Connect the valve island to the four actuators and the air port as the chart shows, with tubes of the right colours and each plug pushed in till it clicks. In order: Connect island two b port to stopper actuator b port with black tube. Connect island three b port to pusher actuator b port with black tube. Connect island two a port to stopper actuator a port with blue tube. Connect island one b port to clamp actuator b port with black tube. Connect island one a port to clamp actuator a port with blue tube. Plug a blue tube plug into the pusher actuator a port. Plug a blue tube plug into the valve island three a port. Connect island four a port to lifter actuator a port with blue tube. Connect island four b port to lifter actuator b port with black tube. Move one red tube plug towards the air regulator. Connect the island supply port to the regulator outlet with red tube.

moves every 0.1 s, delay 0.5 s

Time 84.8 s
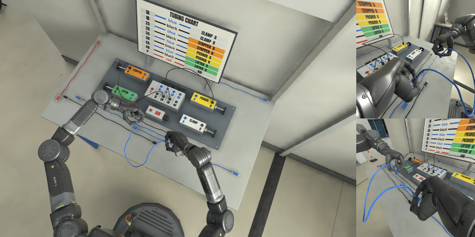C569 R490776324432573497491496600001t518535606i520557607m507545562r490543556l478542550e552782238 L456776349532573440409505458002t517466607i519443608m507454562r490457556l478458550e375745305

hold
hold
B502501500
B507504500
B516508500
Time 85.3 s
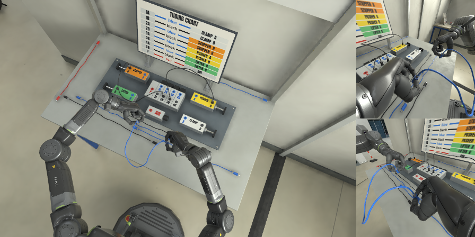C569 R490776324432573497491496600001t518535606i518557608m507545562r490543556l478542550e552782238 L456776349532573439409505458002t517466607i519443608m507454562r490457556l478458550e376745305

B525512500
B534515501
B541519501
B547522501
B551524500
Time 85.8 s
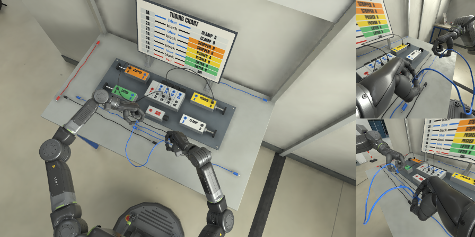C569 R490775325432573498491495600001t518535606i518557608m507545562r490543556l478542550e551782242 L456775350532573440409505458002t518466607i519443608m507455563r490457556l478458550e376745309

B555526500
B557527501
B556527501
B556527501
B554525500
